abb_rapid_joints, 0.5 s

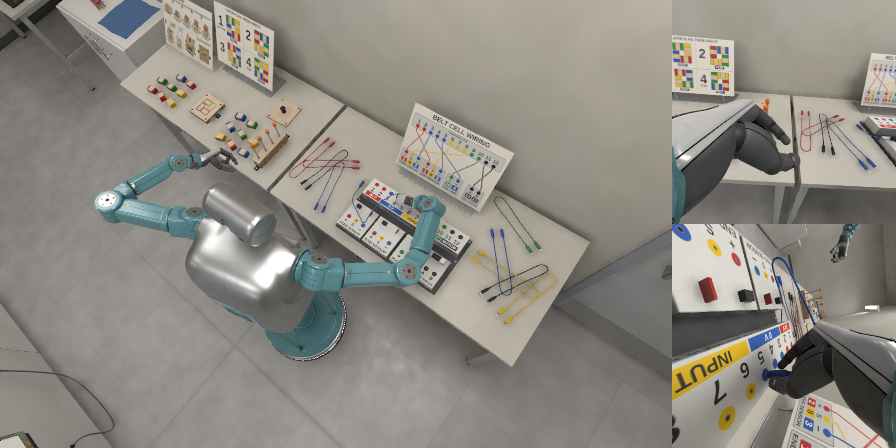R joints 51 60 -43 72 116 -67 -112, 549 -375 903, 48 13 -87, -10 99 10, 7, tips 15 31 124, 15 63 125, 6 44 74. L joints 64 113 -68 131 129 -25 16, 377 323 1060, 6 -70 -71, -100 -9 0, 9, tips 15 -29 125, 15 -64 126, 6 -44 75. Torso joints 298. Base. Camera -159 -583 2387, 31 27 -91, 41 -90 -13
T_ROB_R: MoveAbsJ [51.4,59.8,-42.6,71.7,116.0,-67.4,-112.2], vmax, fine, tool0;
T_ROB_R: g_MoveTo 7.4;
T_ROB_R: Set_thumb [15.0,30.9,124.3];
T_ROB_R: Set_index [15.3,62.8,125.0];
T_ROB_R: Set_middle [6.2,43.9,73.7];
T_ROB_L: MoveAbsJ [64.3,112.8,-67.6,131.2,129.3,-25.4,15.9], vmax, fine, tool0;
T_ROB_L: g_MoveTo 9.4;
T_ROB_L: Set_thumb [15.5,-29.3,124.7];
T_ROB_L: Set_index [15.1,-63.8,125.5];
T_ROB_L: Set_middle [6.1,-43.6,74.8];
Set_torso [297.8];
Set_base [0.0,0.0,0.0];

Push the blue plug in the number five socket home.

T_ROB_R: MoveAbsJ [35.5,64.9,-31.4,80.3,127.6,-56.7,-142.0], vmax, fine, tool0;
T_ROB_R: g_MoveTo 6.8;
T_ROB_R: Set_thumb [14.9,31.1,124.3];
T_ROB_R: Set_index [15.2,61.8,125.0];
T_ROB_R: Set_middle [6.2,43.9,74.7];
T_ROB_L: MoveAbsJ [64.3,112.7,-67.6,131.2,129.3,-25.3,15.9], vmax, fine, tool0;
T_ROB_L: g_MoveTo 9.3;
T_ROB_L: Set_thumb [15.4,-29.5,124.7];
T_ROB_L: Set_index [14.8,-64.2,125.5];
T_ROB_L: Set_middle [6.0,-43.5,75.0];
